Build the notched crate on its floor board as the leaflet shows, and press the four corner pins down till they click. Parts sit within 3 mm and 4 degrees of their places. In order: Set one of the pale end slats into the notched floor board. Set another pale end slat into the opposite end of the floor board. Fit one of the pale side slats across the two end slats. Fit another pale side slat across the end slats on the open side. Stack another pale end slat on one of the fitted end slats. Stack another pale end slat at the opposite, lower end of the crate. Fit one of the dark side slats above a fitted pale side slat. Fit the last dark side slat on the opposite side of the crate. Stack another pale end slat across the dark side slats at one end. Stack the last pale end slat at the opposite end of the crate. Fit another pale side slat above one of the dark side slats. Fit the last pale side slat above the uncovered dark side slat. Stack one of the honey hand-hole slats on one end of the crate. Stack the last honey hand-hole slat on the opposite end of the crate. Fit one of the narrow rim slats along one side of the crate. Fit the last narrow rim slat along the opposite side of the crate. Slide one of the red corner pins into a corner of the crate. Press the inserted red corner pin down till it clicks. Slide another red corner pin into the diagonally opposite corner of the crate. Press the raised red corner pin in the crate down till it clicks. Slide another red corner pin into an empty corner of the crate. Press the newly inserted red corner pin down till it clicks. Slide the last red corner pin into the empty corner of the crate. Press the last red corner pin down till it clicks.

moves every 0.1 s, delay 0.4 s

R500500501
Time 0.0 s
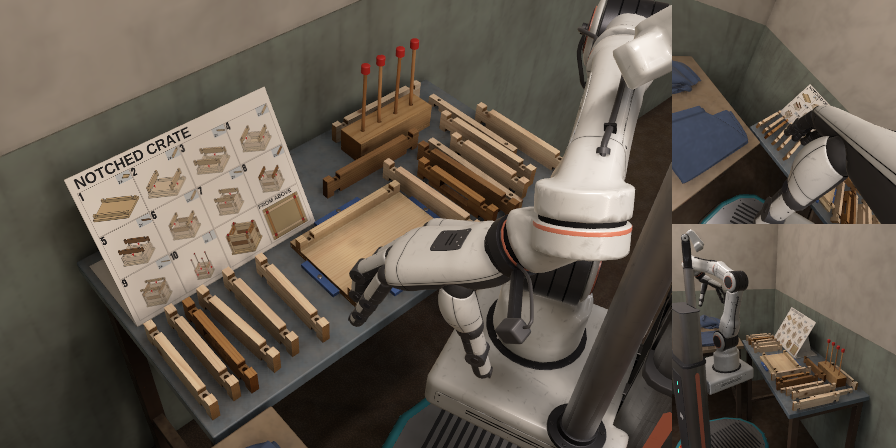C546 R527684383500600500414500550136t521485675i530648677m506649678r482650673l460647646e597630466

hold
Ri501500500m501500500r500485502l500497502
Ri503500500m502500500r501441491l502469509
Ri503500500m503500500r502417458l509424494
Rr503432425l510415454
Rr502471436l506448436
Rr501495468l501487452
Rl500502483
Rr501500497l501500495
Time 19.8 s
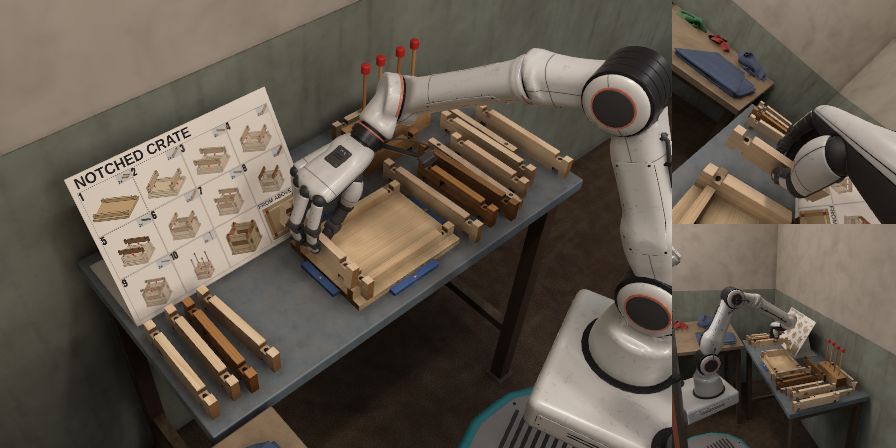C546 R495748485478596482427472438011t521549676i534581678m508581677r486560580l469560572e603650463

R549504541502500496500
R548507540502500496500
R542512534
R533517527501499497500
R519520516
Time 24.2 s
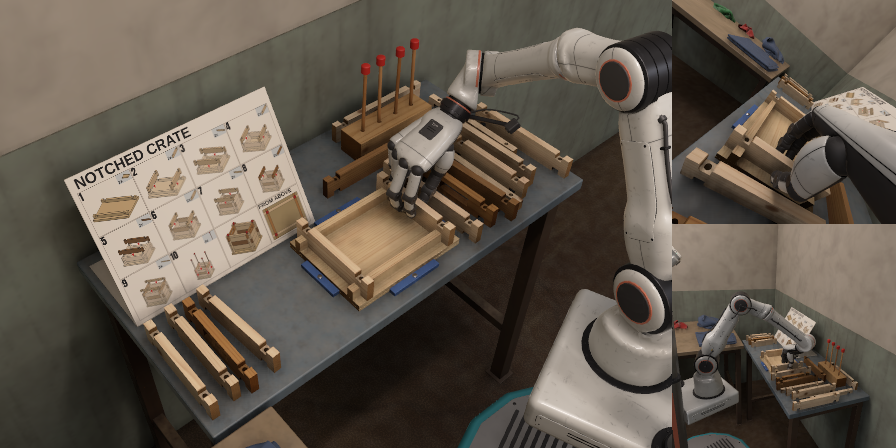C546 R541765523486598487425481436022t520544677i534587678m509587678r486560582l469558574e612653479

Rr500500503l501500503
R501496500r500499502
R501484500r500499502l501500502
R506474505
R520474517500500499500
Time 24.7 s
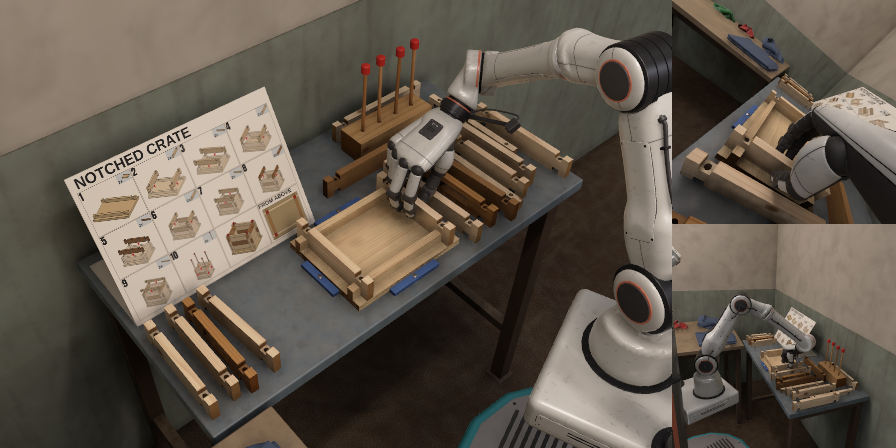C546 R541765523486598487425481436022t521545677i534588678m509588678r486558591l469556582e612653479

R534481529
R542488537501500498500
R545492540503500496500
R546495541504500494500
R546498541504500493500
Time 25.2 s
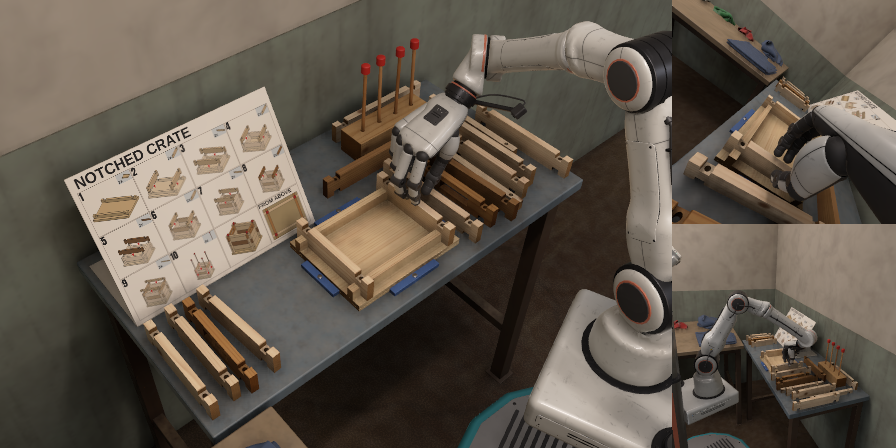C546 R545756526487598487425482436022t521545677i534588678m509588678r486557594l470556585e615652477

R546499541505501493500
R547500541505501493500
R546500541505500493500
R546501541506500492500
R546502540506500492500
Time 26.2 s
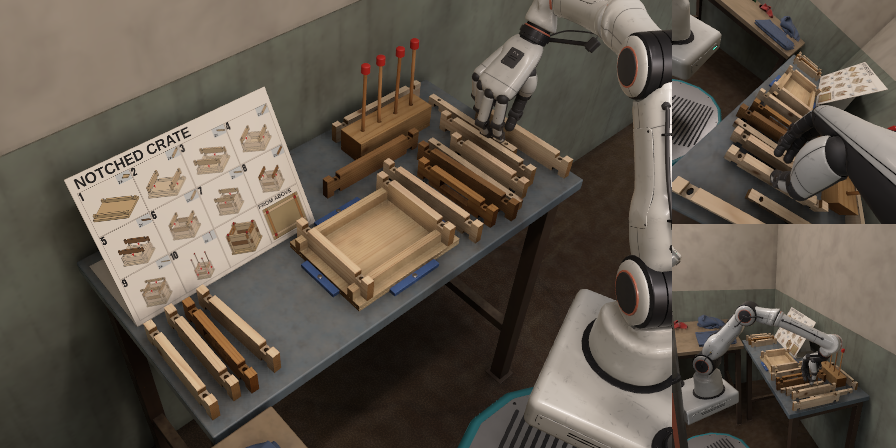C546 R594752571504600501424504436022t521545677i534588678m509588678r486557594l470556585e626661496

R502507501
hold
hold
hold
R499506498
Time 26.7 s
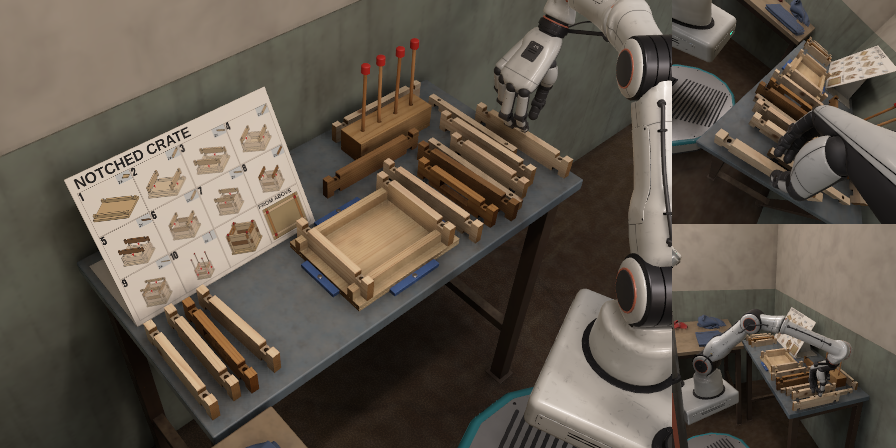C546 R607757583511599506424512436022t521545677i534588678m509588678r486557594l470556585e629668503

R497512498501500501500
R498519498
R499522499t500503500i500498500m500498500
R500516499t500505500i500496500m500495500
R500505499i500496500
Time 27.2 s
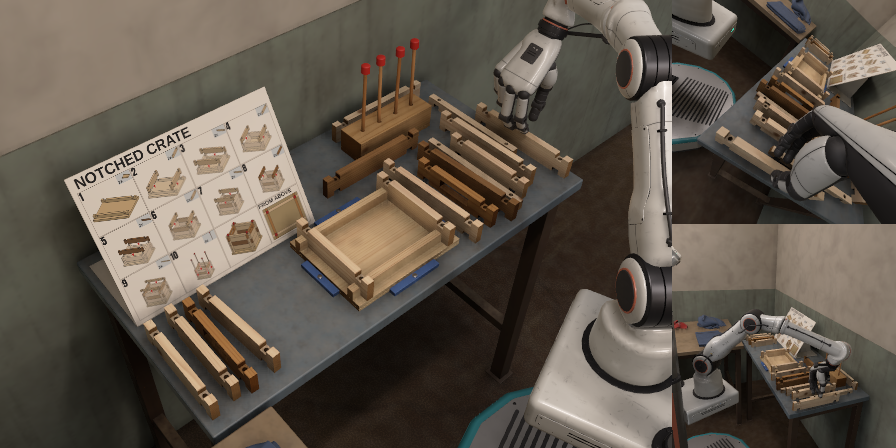C546 R607759584511599507424513436022t521545677i534588678m509588678r486557594l470556585e628668504

R500499498t500504500i500495500m500495500
Rt500499500i500495500m500501500
Rt500502500i499500500m500499500
Rt501512496i499497498m500495497r500500498l500500498
Rt502523493i498492497m500490496r500500496l500500496
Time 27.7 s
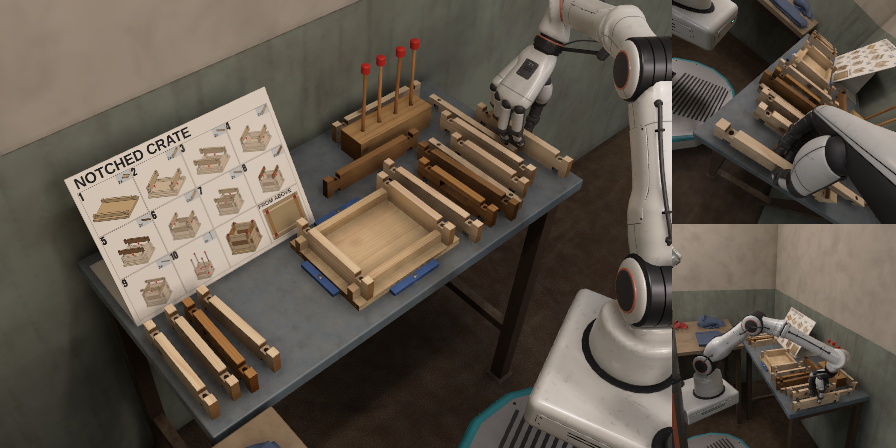C546 R607767583510599507424513436015t521549677i534585678m509585678r486557594l470556585e628670505

Rt503528490i498487495m499487494r500500496l501500496
Rt503525490r500500496l501501496
Rt502525491i498486495m499486494r500500496l501501496
R500497499r500500496
R501487499r500501496l500501497
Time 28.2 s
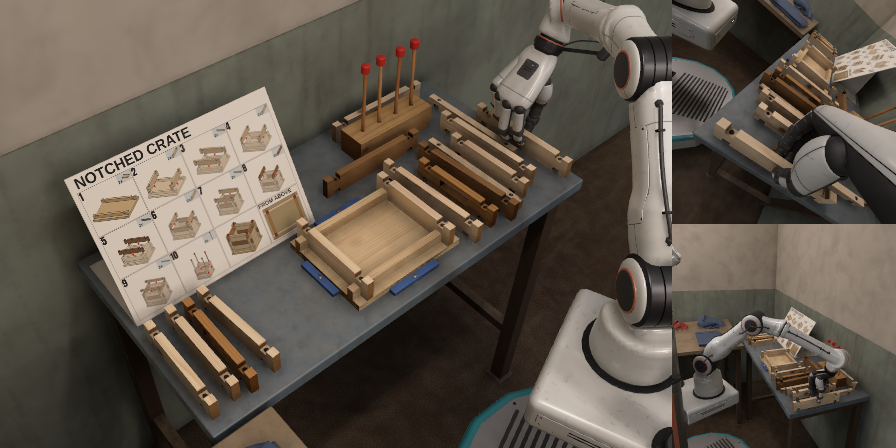C546 R607767583510599507424513436011t522551676i533584678m509583678r486557592l470556583e628669505

R499474498m499487494r499501496l500501497
R491465494500505500500
R481464487499511500500r499501497l500501497
R468471479499516501500
R457478473500520501500r500502498l500501498
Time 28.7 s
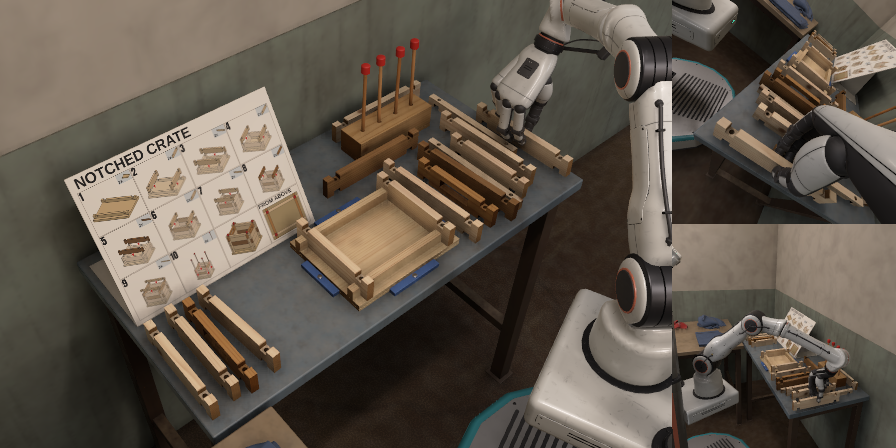C546 R607766583510599507424513436010t522552676i534583678m509583678r486557585l470557577e628669504

R452485469500522501500
R451488468500522502500r500502498
R451490468500522502500
R450491468500522502500
R450492468501522503500
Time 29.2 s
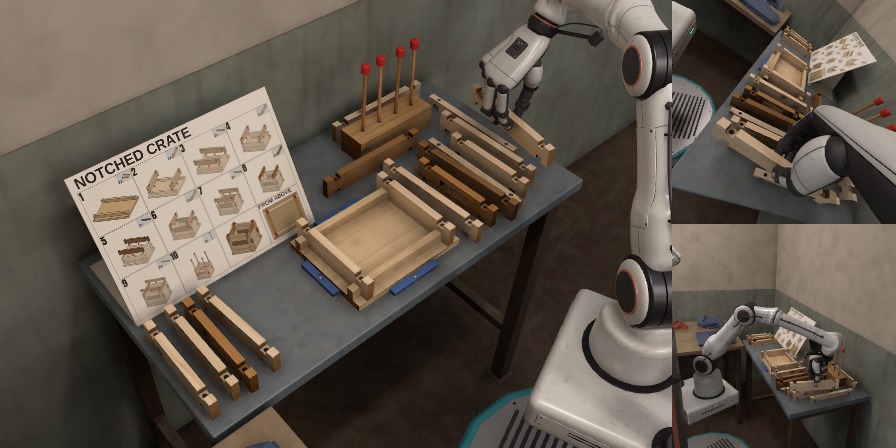C546 R594750575511599504412512455010t521552676i534583678m509583678r486559581l469559573e626659492

R451493468501521503500
R451494468501521503500
R451495468501522502500
R453496469502521502500
R454496470502520502500
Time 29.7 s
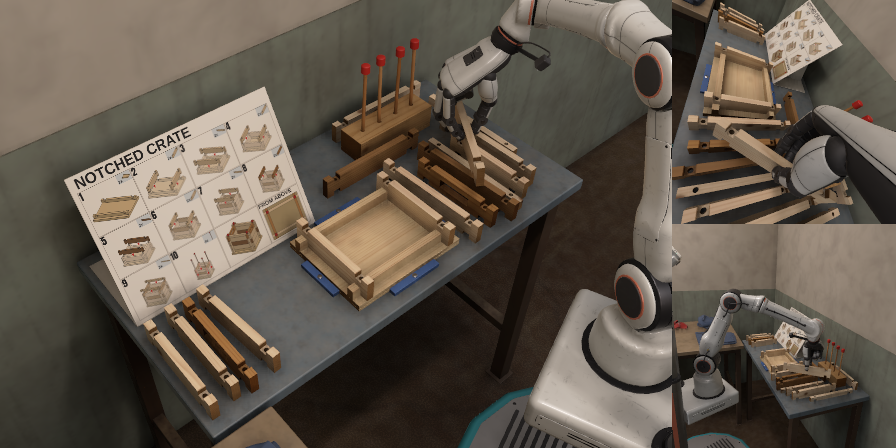C546 R567745559511599499401511495010t521552676i534583678m509583678r486560580l469559572e622648471

R457497472501518503500
R461498475501517502500
R463499476502516502500
R464500477502515502500
R466500478501515502500
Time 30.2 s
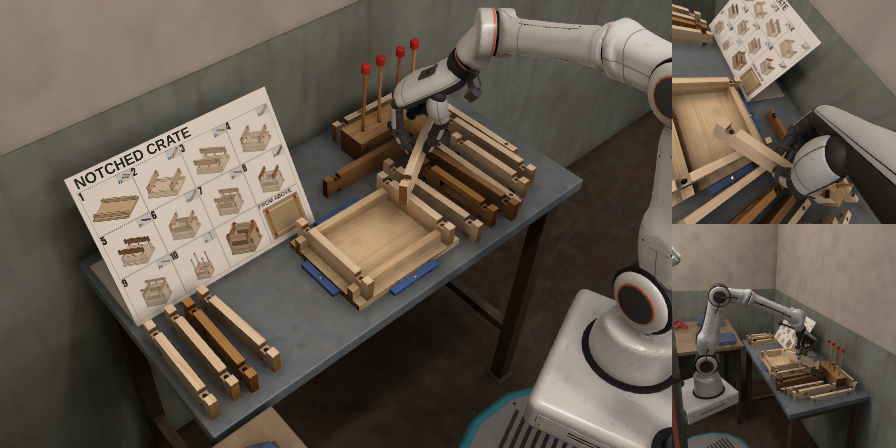C546 R541743542509599496407510534010t521552676i534583678m509583678r486560580l469559572e622644456

R466502478501515501500
R466504478501515501500
R469507480501513501500
R482511487501509501500
R494512495500504501500
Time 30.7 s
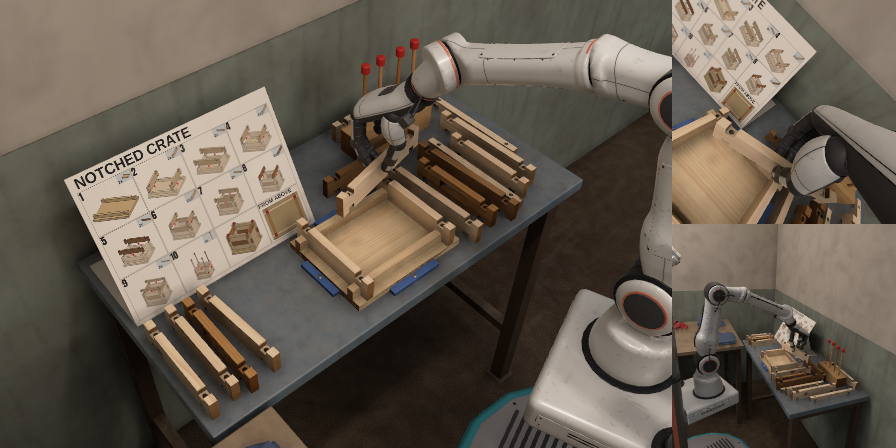C546 R522743530507600496419508559010t521552676i534583678m509583678r486560580l469559572e620643451

R500507499
hold
hold
hold
hold
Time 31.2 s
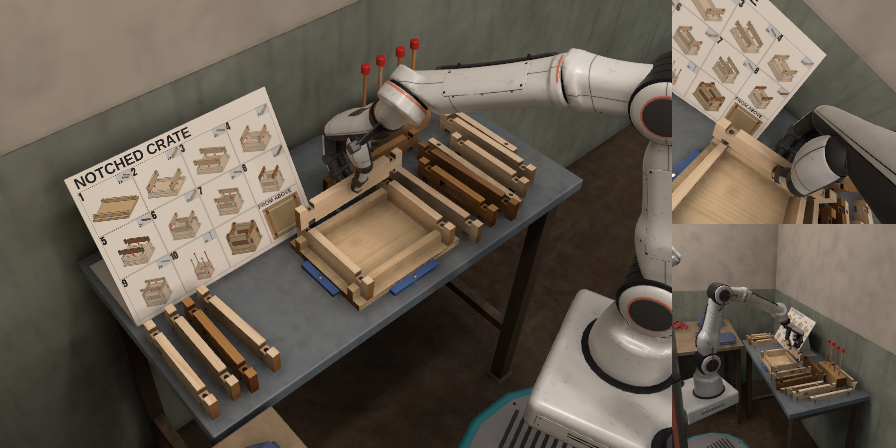C546 R508748521505600497434506575010t521552676i534583678m509583678r486560580l469559572e613644452

hold
hold
R501499501
hold
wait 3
R501501499501501501500
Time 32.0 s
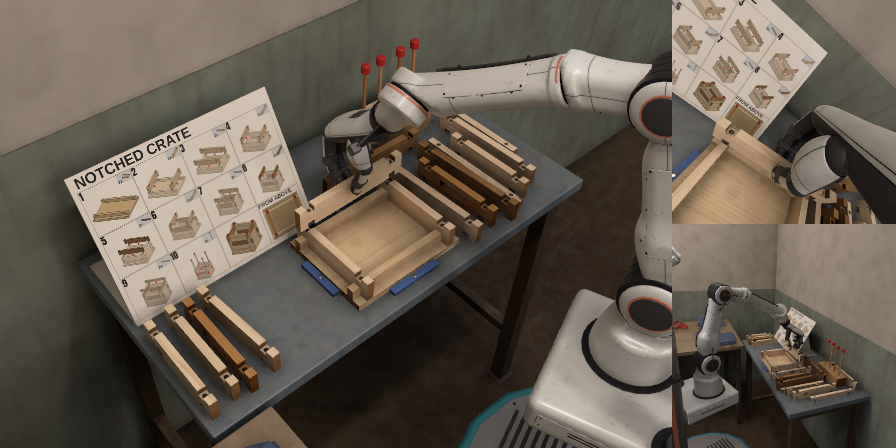C546 R508749521505600496434506575010t521552676i534583678m509583678r486560580l469559572e613645452

R501504499502502501500
R501505499501502501500
R501504499501501501500
R501504500
R501504499
R501505500
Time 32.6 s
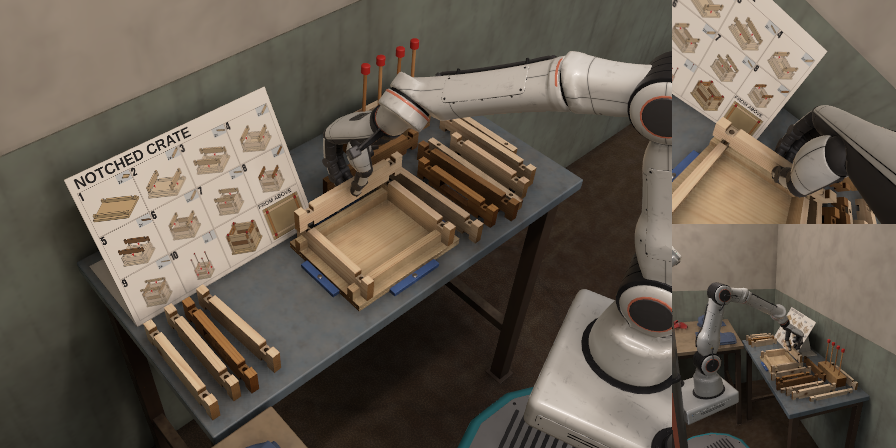C546 R508750521504600498435504576010t521552676i534583678m509583678r486560580l469559572e613644452

R501505500
R501504500
R501503500
R501503500
R501504500
